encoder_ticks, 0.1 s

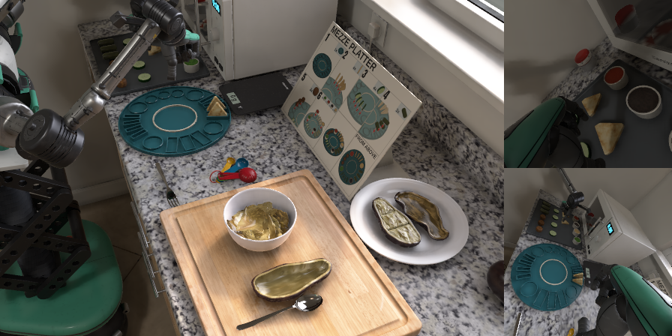R joints 130 68 -86 83 123 -95 -34, 471 -331 290, 0 0 -100, 50 87 0, 29, tips 16 16 107, 16 78 108, 6 43 75, -10 41 66, -21 39 59. L joints 123 41 -119 96 83 -104 131, 526 276 48, -5 -1 -100, -10 -100 1, 44, tips 15 -6 124, 15 -88 126, 6 -43 74, -10 -40 66, -22 -39 60. Torso joints 221. Base. Camera 211 -1401 973, 29 68 -67, 92 -39 0
3531,2822,1071,2987,3443,965,1661,29,16,16,107,16,78,108,6,43,75,-10,41,66,-21,39,59,3453,2518,698,3136,2987,868,3539,44,15,-6,124,15,-88,126,6,-43,74,-10,-40,66,-22,-39,60,221,0,0,2048

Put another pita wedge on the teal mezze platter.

3531,2823,1071,2988,3443,965,1661,29,15,17,107,16,78,108,6,43,74,-10,41,65,-21,39,59,3430,2514,692,3130,2963,896,3527,45,15,-5,124,15,-88,126,6,-44,73,-10,-40,66,-22,-39,60,221,0,0,2048
